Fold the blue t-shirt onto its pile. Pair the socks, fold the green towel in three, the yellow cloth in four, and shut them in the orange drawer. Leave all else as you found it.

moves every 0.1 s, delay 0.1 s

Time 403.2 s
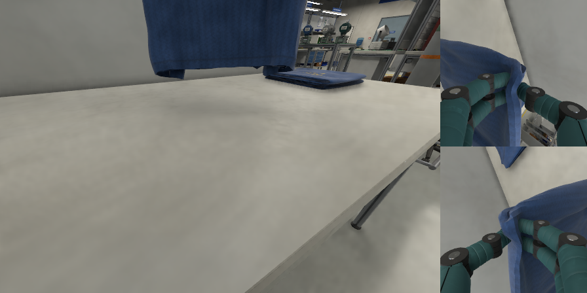C532 R520429342499567574501574433003t500491643i512511645m488511645e590408281 L473429341499567574500426567002t500509642i512490645m488490645e406420290 E500532

hold
hold
hold
hold
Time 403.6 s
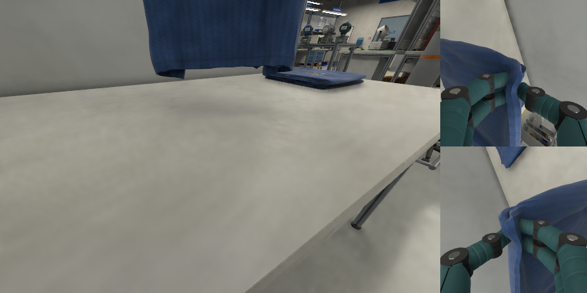C532 R520429342499567574501574433003t500491643i512511645m488511645e590408281 L473429341499567574500426567002t500509642i512490645m488490645e406420290 E500532

hold
hold
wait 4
B500499501
B501496501
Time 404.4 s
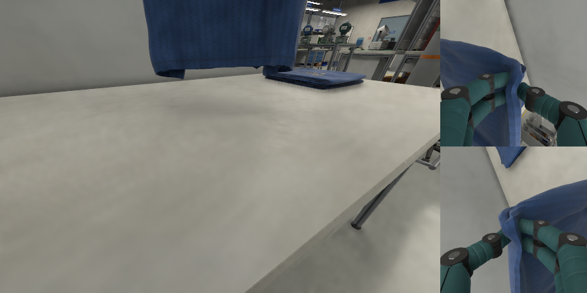C532 R520429342499567574501574433003t500491643i512511645m488511645e590408281 L473429341499567574500426567002t500509642i512490645m488490645e406420290 E500532

B502494502
B502493503
B502491503
B503490504
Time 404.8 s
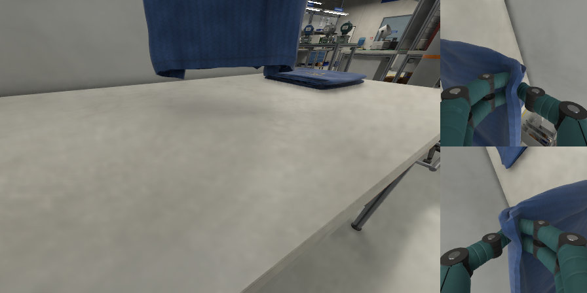C532 R520429342499567574501574433003t500491643i512511645m488511645e589408281 L473429341499567574500426567002t500509642i512490645m488490645e406420290 E500532

B503488504
B504486505
B504484506
B505483506
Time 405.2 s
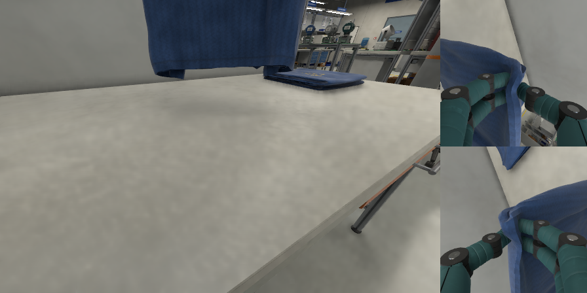C532 R520429342499567574501574433003t500491643i512511645m488511645e589408281 L473429341499567574500426567002t500509642i512490645m488490645e405420290 E500532

B505482507
B506480507
B506478508
B506476508
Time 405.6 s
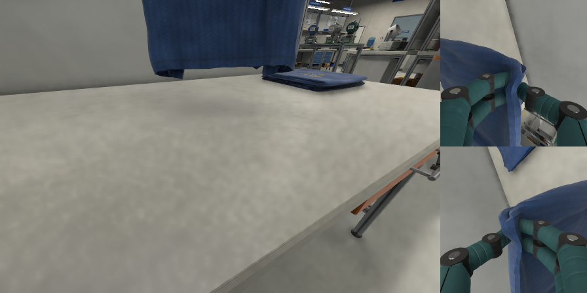C532 R520429342499567574501574433003t500491643i512511645m488511645e589408281 L473429341499567574500426567002t500509642i512490645m488490645e405420290 E500532

B507475509
B508474510
B508473510
B508472510
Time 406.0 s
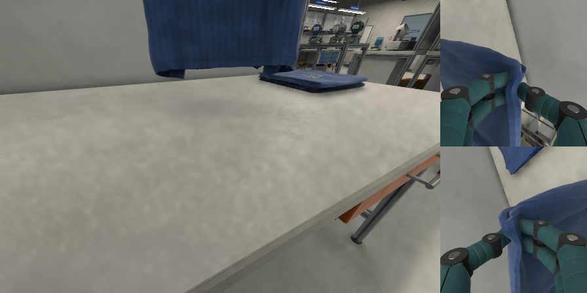C532 R520429342499567574501574433003t500491643i512511645m488511645e589408280 L473429341499567574500426567002t500509642i512490645m488490645e405420290 E500532

B508471511
B508469512
B509468512
B510467512
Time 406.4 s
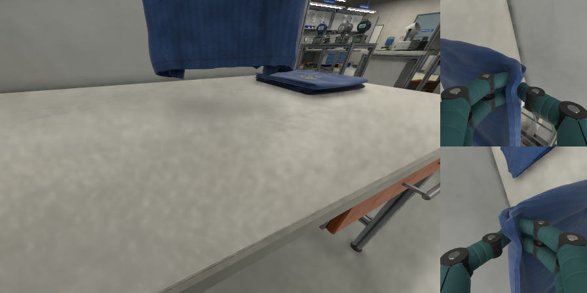C532 R520429342499567574501574433003t500491643i512511645m488511645e589408280 L473429341499567574500426567002t500509642i512490645m488490645e405420290 E500532

B510466512
B510465512
Rm500480490 B510464513
B510464514
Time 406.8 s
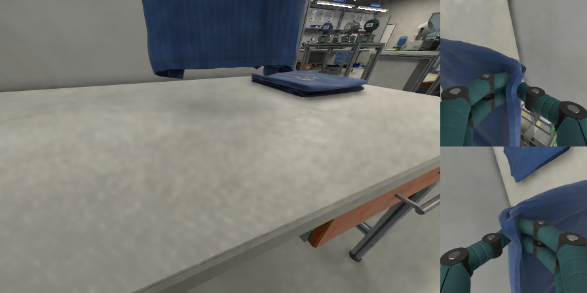C532 R520429342499567574501574433003t500491643i512511645m488511645e588408280 L473429341499567574500426567002t500509642i512490645m488490645e404420290 E500532

B510463514
B511462514
B511461514
B511461514
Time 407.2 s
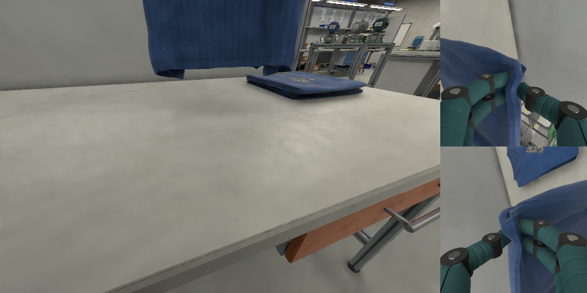C532 R520429342499567574501574433003t500491643i512511645m488511645e588408280 L473429341499567574500426567002t500509642i512490645m488490645e404420290 E500532

Li500520490 B511461514
B511461514
B511461514
B511460515
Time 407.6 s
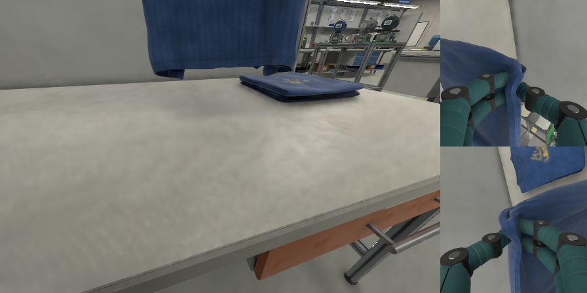C532 R520429342499567574501574433003t500491643i512511645m488511645e588408280 L473429341499567574500426567002t500509642i512490645m488490645e404420290 E500532

B512460515
B512460515
B512459515
B511460515
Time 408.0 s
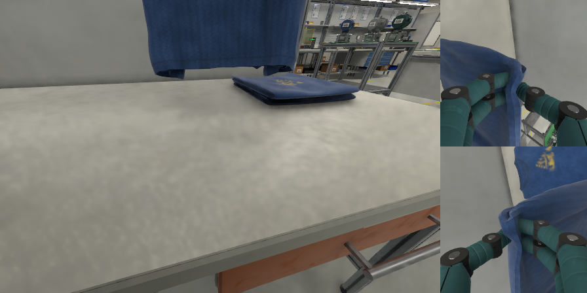C532 R520429342499567574501574433003t500491643i512511645m488511645e588408280 L473429341499567574500426567002t500509642i512490645m488490645e404420290 E500532

B511460514
B511461514
B511461514
B511461514
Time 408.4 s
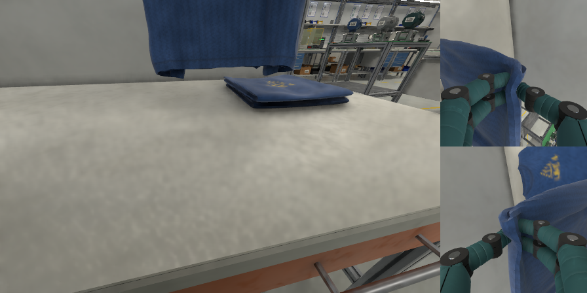C532 R520429342499567574501574433003t500491643i512511645m488511645e588408280 L473429341499567574500426567002t500509642i512490645m488490645e404420290 E500532

B511461514
B511462514
B511463514
B510464514
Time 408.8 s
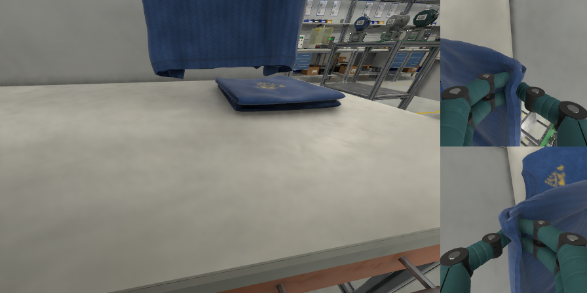C532 R520429342499567574501574433003t500491643i512511645m488511645e588408280 L473429341499567574500426567002t500509642i512490645m488490645e404420290 E500532

B510465513
R500500499 B510465512
B510466512
B509467512
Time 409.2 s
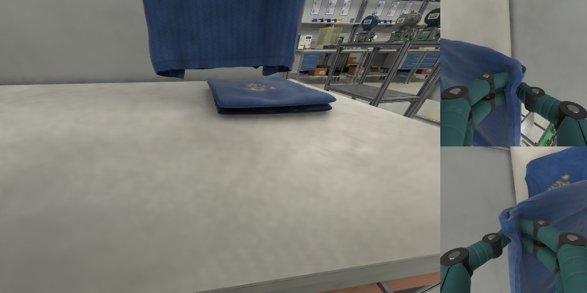C532 R520429341499567574501574433002t500491643i512511645m488511645e588408280 L473429341499567574500426567001t500509642i512490645m488490645e404420290 E500532

B509468512
L499499499 B509469512
B508470511
B508471510
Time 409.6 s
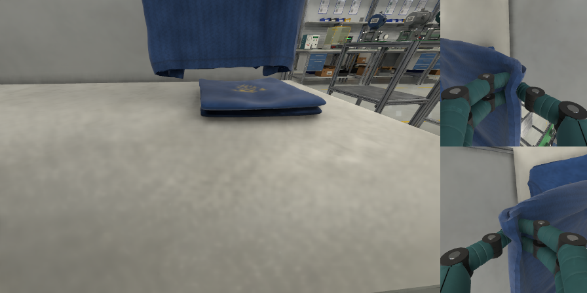C532 R520429341499567574501574433002t500491643i512511645m488511645e589408280 L473429341499567574500426567002t500509642i512490645m488490645e405420290 E500532

B507473510
B507475510
B507476509
B507477508
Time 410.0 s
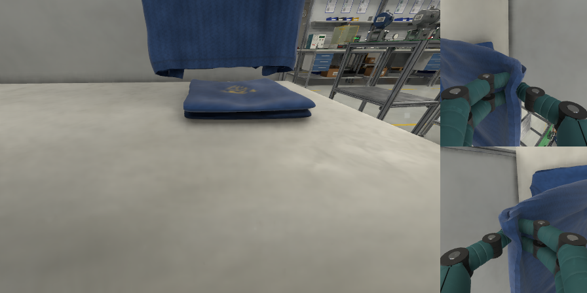C532 R520429341499567574501574433002t500491643i512511645m488511645e589408280 L473429341499567574500426567001t500509642i512490645m488490645e405420290 E500532

B506478508
B505480507
B505482506
B505483506
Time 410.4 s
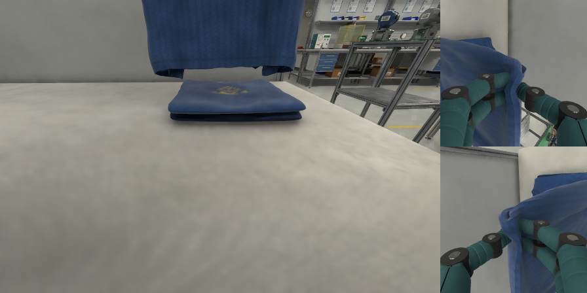C532 R520429342499567574501574433002t500491643i512511645m488511645e589408281 L473429341499567574500426567001t500509642i512490645m488490645e405420290 E500532

B504485506
B504486505
B503488504
B503490504
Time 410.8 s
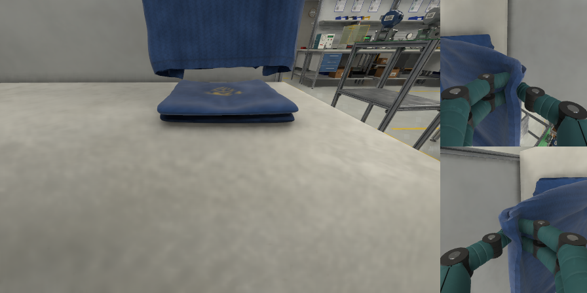C532 R520429342499567574501574433002t500491643i512511645m488511645e589408281 L473429341499567574500426567001t500509642i512490645m488490645e405420290 E500532

B502492503
B502493503
B501495502
B501496501
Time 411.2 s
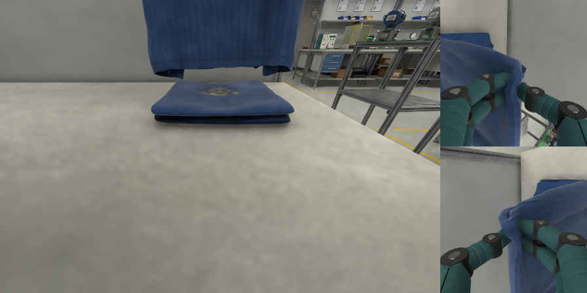C532 R520429342499567574501574433002t500491643i512511645m488511645e590408281 L473429341499567574500426567001t500509642i512490645m488490645e406420290 E500532

hold
hold
hold
hold
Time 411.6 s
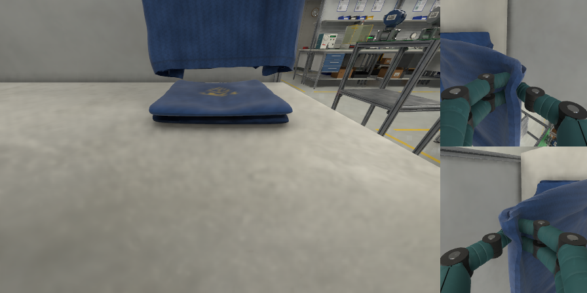C532 R520429342499567574501574433002t500491643i512511645m488511645e590408281 L473429341499567574500426567001t500509642i512490645m488490645e406420290 E500532

hold
hold
R500500500 L500500500
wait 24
R500499516503500500500 L499499516503500500500
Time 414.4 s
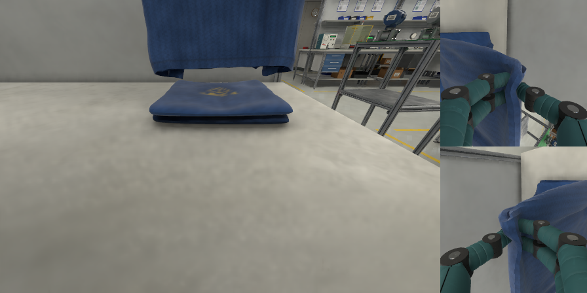C532 R520429342499567574501574433002t500491643i512511645m488511645e590408281 L473429341499567574500426567001t500509642i512490645m488490645e406420290 E500532

R499499533505500500500 L498499533505500500500
R498500539506500500500 L497500539506500500500
R498500538507500500500 L497500539507500500500
R498499536508500499500 L498499536507500499500
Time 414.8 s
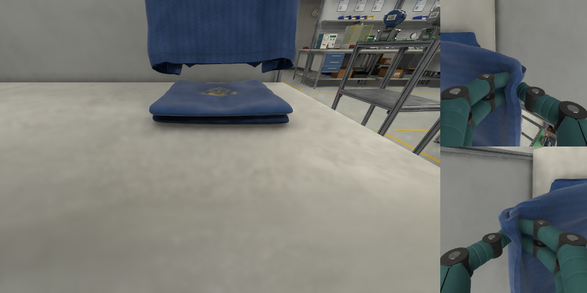C532 R519429355499562578500578438002t500491643i512511645m488511645e588410284 L472429354498562579500421562001t500509642i512490645m488490645e407422291 E500532

R499499536508499499500e492505508 L498500535507500499500
R499500535507499500500 L498501535507500500500
R499500534507500500500 L499500534507500500500
R500500533507500500500 L499500533508500500500
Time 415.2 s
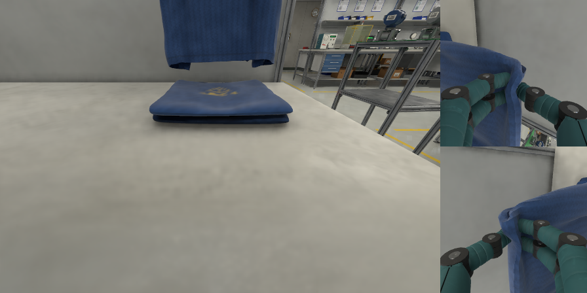C532 R518428370499554584501584446002t500491643i512511645m488511645e584413289 L471428370498554584500416554001t500509642i512490645m488490645e409426294 E500532

R500500532508500500500 L499501533508500499500
R500502532508500500500 L499502533507500499500e505507505
R500502533507499500500 L499503534507500500500e507505505
R500504535507499500500 L500504534507500500500e509509507
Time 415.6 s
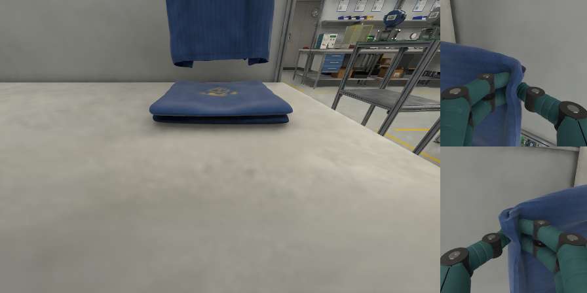C532 R518429385499545589500589455002t500491643i512510644m488510644e580417293 L471429384499545589499411545001t500509642i512490645m488490645e411429297 E500532

R500505535507500500500 L500506535507500500500e510513508
R500507534507500499500 L500508535507501500500e511511508
R500508533507500499500 L499508533507501500500
R500508529508500500500 L500508528507500500500
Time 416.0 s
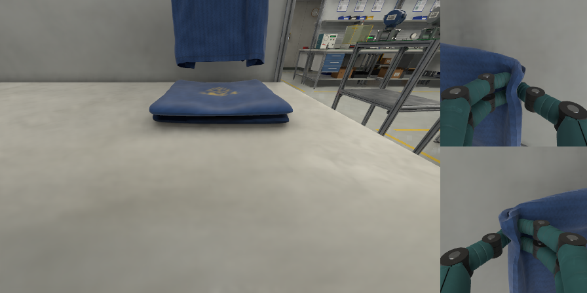C532 R518431400499537593501593464002t500491643i512510644m488510644e575422298 L471431400499536593500407536001t500509642i512490644m488490645e416433300 E500532

R500510524507500500500 L500511524507500500500
R500509518507500500500m500480491 L500510518508500499500
R500509511507499500500 L499510511507500499500
R500510505 L500510504
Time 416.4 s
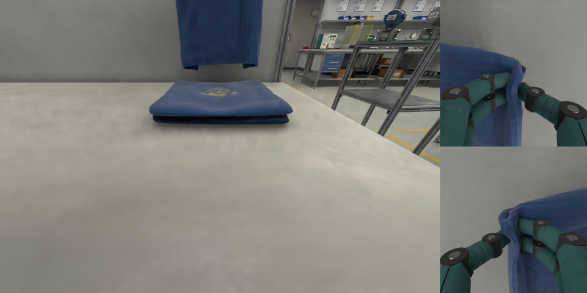C532 R517436410499526597500597474002t500490643i512510644m488510644e571429302 L471436410499525597500403525001t500509642i512490644m488491645e419440303 E500532

R501511501 L500511500
R500512499 L500511499
R500513499 L499513499
R500513499 L499514499499500500500
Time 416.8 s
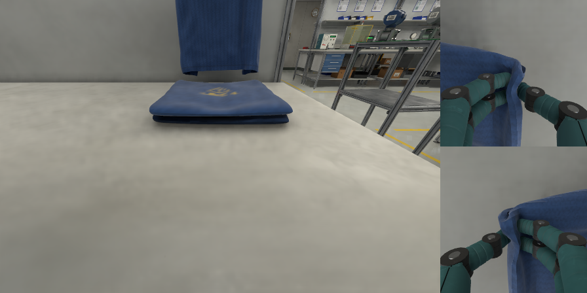C532 R517440410499525597500597475002t500490643i512510644m488510644e571431302 L471440410499525597500403525001t500509642i512490644m488491645e418442304 E500532

R500513498499500500500e502501500 L500513498
R501513497 L500513498
R500512497 L500512497499500500500
R500512495498500500500 L500511495498500500500
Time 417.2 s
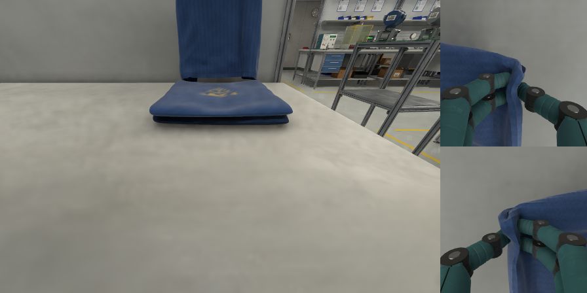C532 R517446409499526597500597474002t500490643i512510644m488510644e573432303 L471446409499526597500403526001t500509642i512490644m488491645e417445304 E500532

R501510492497500500500 L499509492498500500500
R500508487497500500500 L499509487497500500500
R501508483497500500500 L500508483497500500500
R501507480497500500500 L500507480497500500500
